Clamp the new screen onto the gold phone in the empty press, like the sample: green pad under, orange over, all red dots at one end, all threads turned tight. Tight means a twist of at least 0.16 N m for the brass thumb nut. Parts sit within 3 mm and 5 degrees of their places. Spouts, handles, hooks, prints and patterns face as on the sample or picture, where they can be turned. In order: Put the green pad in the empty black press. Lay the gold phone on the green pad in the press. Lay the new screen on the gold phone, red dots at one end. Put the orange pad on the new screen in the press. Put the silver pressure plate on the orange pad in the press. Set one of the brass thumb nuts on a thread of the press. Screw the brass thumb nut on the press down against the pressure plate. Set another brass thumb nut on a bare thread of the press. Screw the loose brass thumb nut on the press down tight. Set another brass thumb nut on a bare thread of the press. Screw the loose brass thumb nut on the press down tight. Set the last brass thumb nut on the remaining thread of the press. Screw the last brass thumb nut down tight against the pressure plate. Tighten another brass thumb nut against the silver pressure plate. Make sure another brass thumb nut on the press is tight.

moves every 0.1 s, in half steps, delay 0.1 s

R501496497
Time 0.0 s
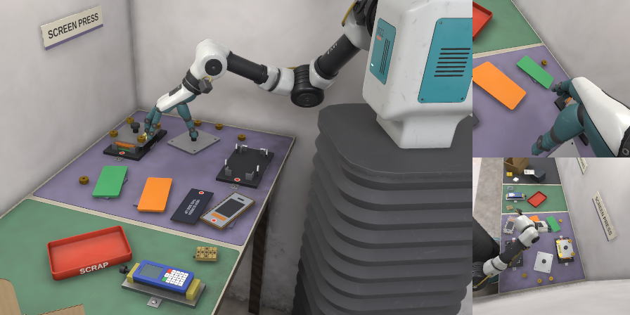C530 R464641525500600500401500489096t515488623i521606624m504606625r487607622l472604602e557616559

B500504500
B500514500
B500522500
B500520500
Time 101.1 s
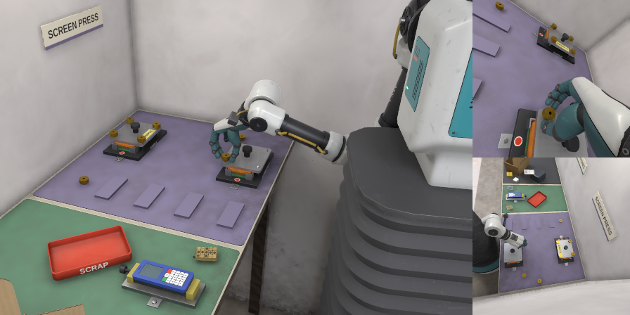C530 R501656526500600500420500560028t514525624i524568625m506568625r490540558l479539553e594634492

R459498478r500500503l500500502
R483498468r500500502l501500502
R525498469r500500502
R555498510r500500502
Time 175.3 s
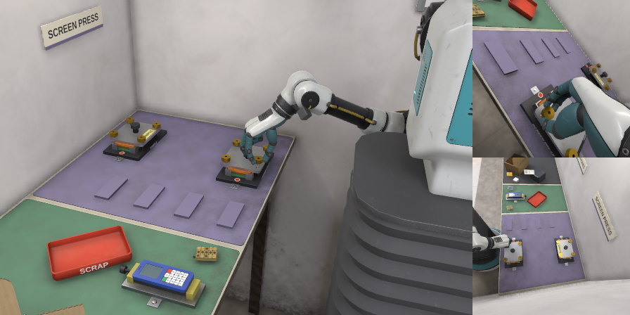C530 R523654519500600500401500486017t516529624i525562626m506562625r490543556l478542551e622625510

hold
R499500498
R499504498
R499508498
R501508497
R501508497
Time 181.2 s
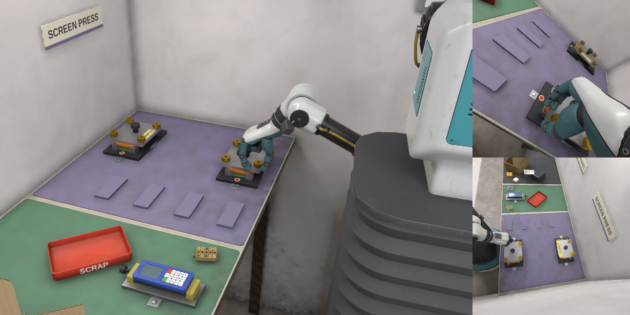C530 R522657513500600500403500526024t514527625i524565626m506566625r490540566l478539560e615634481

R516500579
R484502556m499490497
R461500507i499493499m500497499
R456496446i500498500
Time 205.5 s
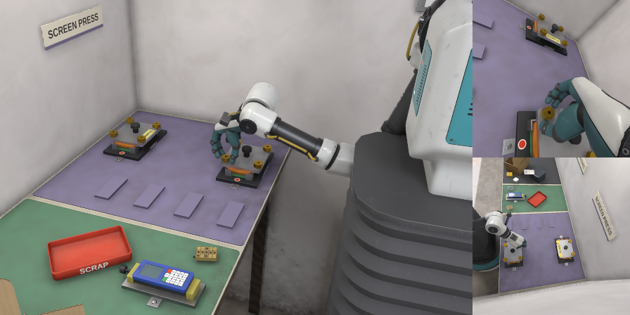C530 R501657526500600500431500573033t515523624i525571625m507571625r490540562l478540555e588632477

R501476497r500500502l500500502
R504458500500498500500r500500502
R527450513500494500500r500500502l500500502
R554450530502490499500r500500502
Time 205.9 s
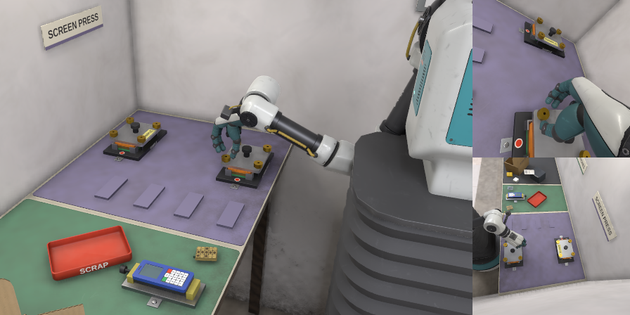C530 R502651526500600499431500572033t515523624i524571625m507571625r490540564l478540558e587632478

R578466543500488500500l501500501
R590486548500484500500l501500501
R587500547500484500500
R578510541500486500500l500499501
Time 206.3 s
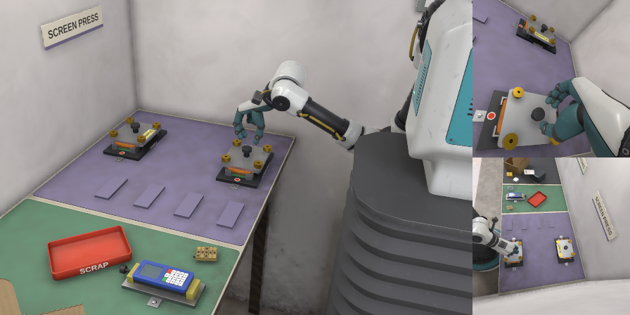C530 R519646536500600500424500564033t515523624i524571625m507571625r490540566l479540559e604632496

R558526529500490500500
R535540516500494500500
R517542507500496500500
R504534503
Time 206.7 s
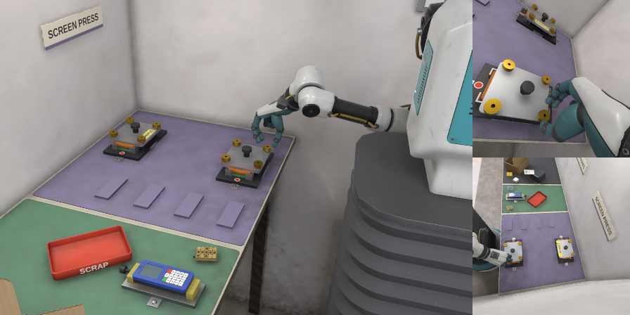C530 R531654542500600500419500559033t515523624i524571625m507571625r490540566l478539560e628621514

R497518499
R499504498
hold
R499498498
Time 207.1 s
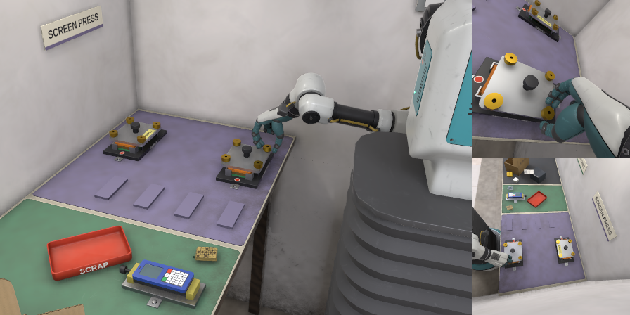C530 R531657543500600500419500559033t515523624i524571625m507571625r490540566l478539560e629622513

hold
Rt500503500i500498500m500497500
Rt500504500i500496500m500496500
R499498498500502500500t500504500
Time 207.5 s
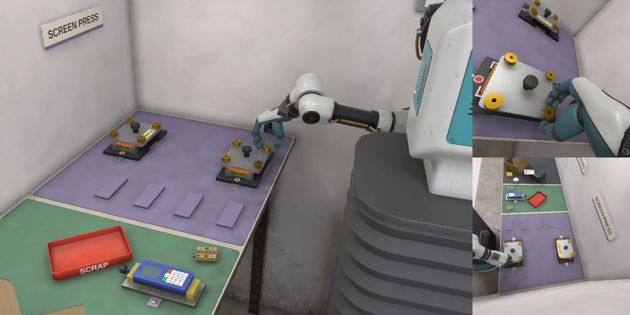C530 R531657542500600500419500559028t515525624i524569625m506568625r490540566l478539560e628622512

R499498498500504500500t500504500i500496500m500496500
Rt500504500i500496500m500496500
Rm500496500
R499498498500502500500t500499500i500496500m500496500
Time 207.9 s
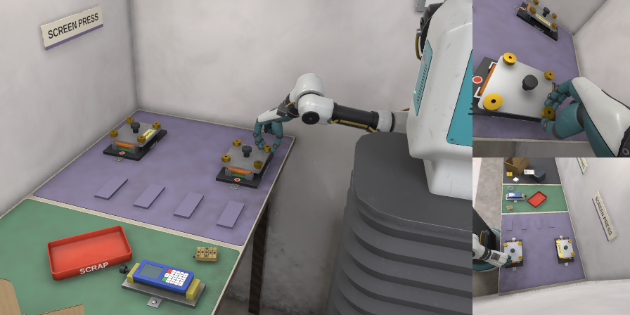C530 R531657542500600500420500560021t515529624i524565625m506564625r490540566l478539560e628622512

R499498498500526500500t500503499i499499500m500499500
R499498498500552500500t501516495i498494498m499494497r500500498l501501498
R498498496502554499500t503529490i498488496m499489495r500500497
R496496497502542499500t505533486i498485494m499486493l501500497
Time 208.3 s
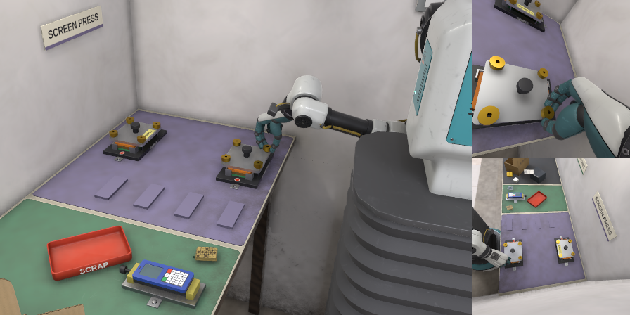C530 R531657542500600500441500581017t513531624i524563625m506562624r490540564l479539558e620629501

R497496499500534500500t507531487r500500497l501500497
R498496501500532500500t509531487i497484494m500485493r500500497
R498496501502532499500t511531487i497485495r500500497l500500498
R498496501502532499500r500500497l500500498
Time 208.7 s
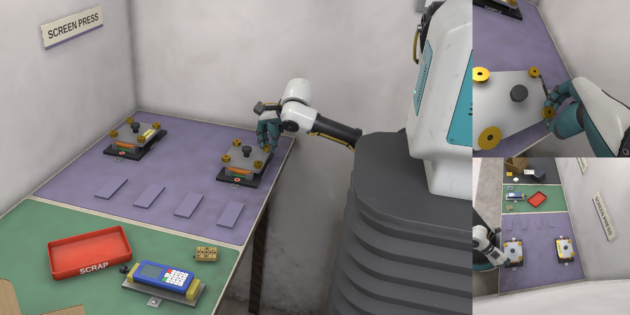C530 R531657542500600500462500593015t508532623i524562624m507562624r490540561l479539555e613632494

R499496498500526500500t514531486l500500498
R500496500500518500500t515532486r500501497l500501498
R500496500500514500500
R500496500502512499500t516532486m498483493l500501498
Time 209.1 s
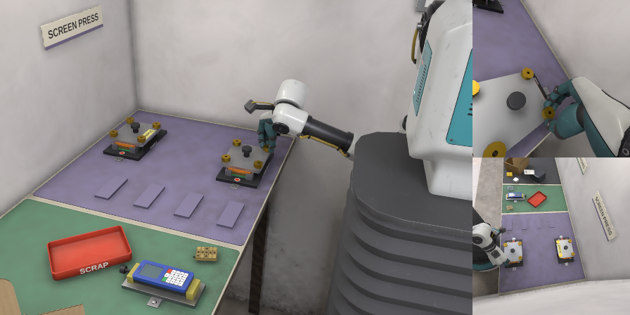C530 R530657542500600500477500597015t508532623i524561624m508563625r490541558l479540553e608633491

R500496500502512499500r499501499
R502496499500512500500
R499498498500498500500t518533485m497483492r500501499l500501499
hold
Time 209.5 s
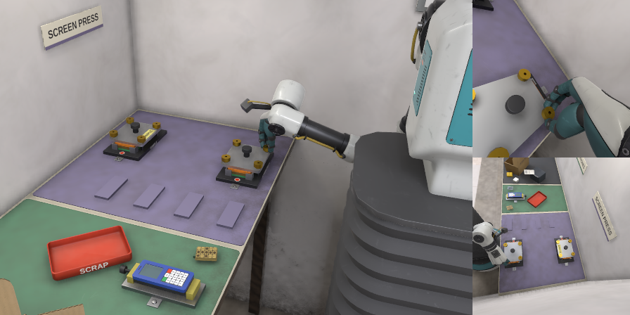C530 R530657542500600500481500598015t508532623i524561624m507563625r490542557l478541551e607633490

hold
R499498498500500500500t519533485r499501499
hold
R499496498500498500500t514524491i497489496m500490495r500501500
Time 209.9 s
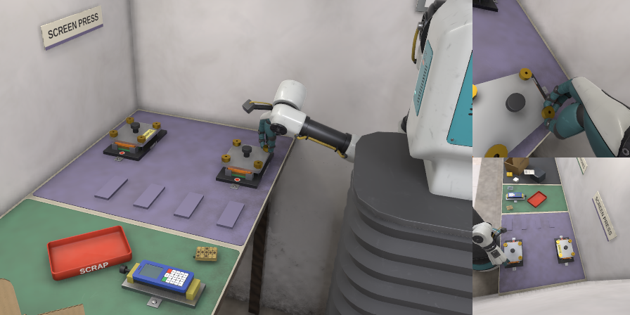C530 R531657542500600500479500598015t510532623i525561625m505561625r490543556l478542551e607633490

R499496498500490500500t504507498i499497499m500497499r501500500
R497498499500482500500t499499500i500501500m500501500
R497498499500486500500t499497500i500503500m500503500r500499500
R499498498500494500500t500495500i500505500m500505500r500499501l500500501
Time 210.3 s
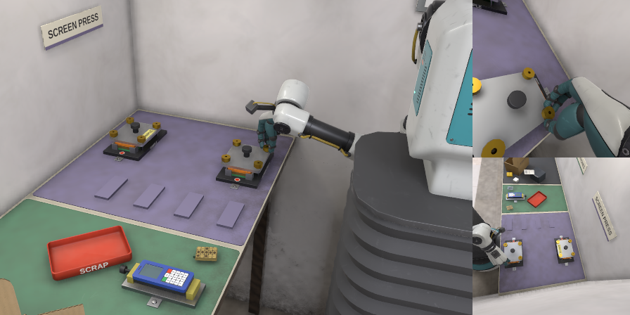C530 R530657542500600500469500595020t509529624i525563625m505563625r491542556l478542551e610633492

R499498498500498500500t503492500i500509500m501509500r500497503l500499501
R499498498500498500500t505494500i499506500m501506500r500499506l500498505
Rt504497500m501503500l500499503
Rr500500503l501499506
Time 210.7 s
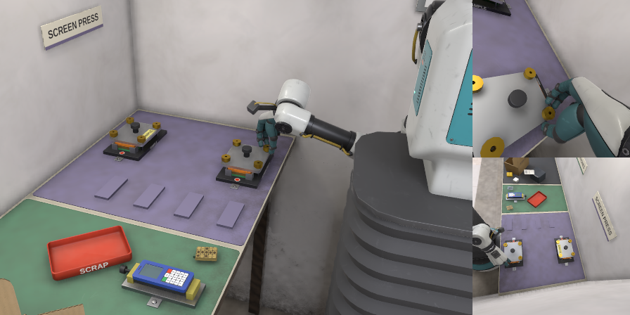C530 R530657542500600500468500595034t513522624i524571625m505571625r491540560l478540554e611632492

Rt501501501r500500502
Rr499500502l501499504
R499492498
R499478498r500500502
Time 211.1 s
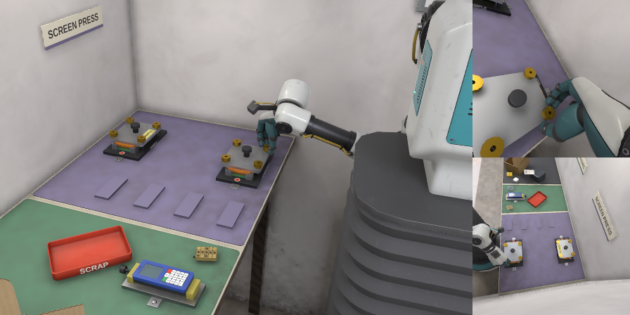C530 R530657542500600500468500595033t514523625i524571625m506571625r490540564l479539559e611632492

R502460499t501493500i500507501m501507501r500500502
R507440501t501486500i500514501m501514501
R514428506i500512500r500500501
R531428516
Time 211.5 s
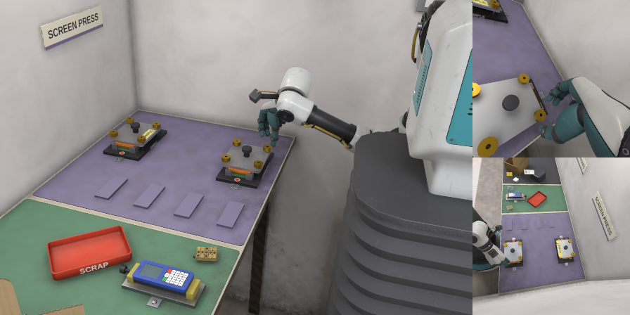C530 R532645543500600500468500595056t515512625i524582626m507582626r490540566l479539559e610631498

R544438520
R546450519
R538460516
R526470511
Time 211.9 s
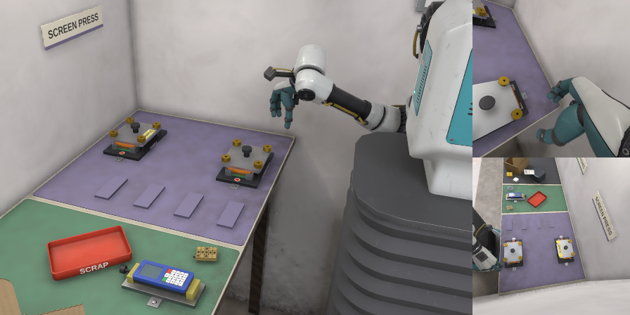C530 R541636547500600500468499595060t515509625i524584625m507584626r490540566l479539559e619624513

R516480505
R506488499
hold
R496498497
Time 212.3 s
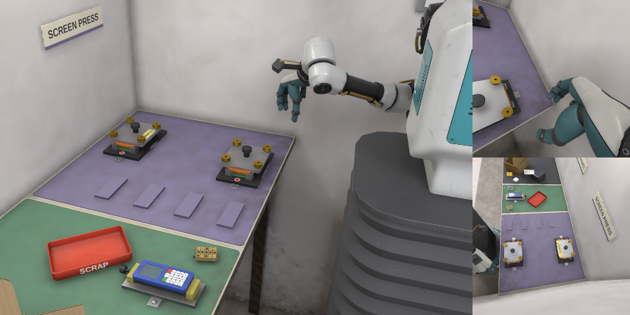C530 R544632549500600500468500595060t515509625i524584625m507585626r490540566l479539559e628611527

hold
hold
hold
hold
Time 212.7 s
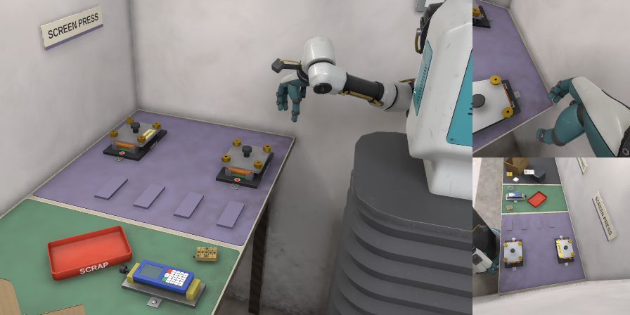C530 R544632549500600500468500595060t515509625i524584625m507585626r490540566l479539559e628611527

hold
hold
hold
hold
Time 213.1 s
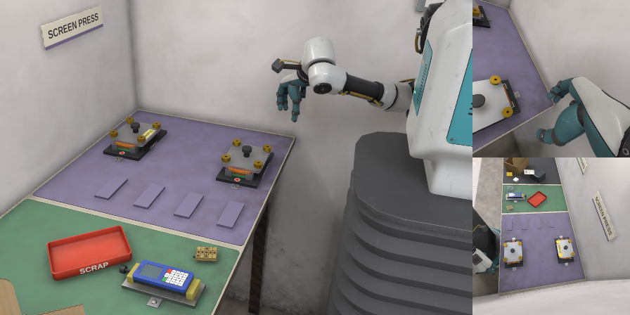C530 R544632549500600500468500595060t515509625i524584625m507585626r490540566l479539559e628611527

done
